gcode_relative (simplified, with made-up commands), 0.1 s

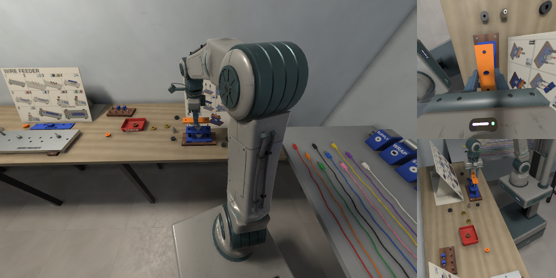R 499 6 147, -1 0 -100, 95 -31 -1, 35. Camera -1 123 556, 64 -23 -73, -33 -94 0

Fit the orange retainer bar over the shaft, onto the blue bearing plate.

G91 G1 X0.1 Y-1.7 Z-3.8 A0.0 B0.0 C0.0 S25.2
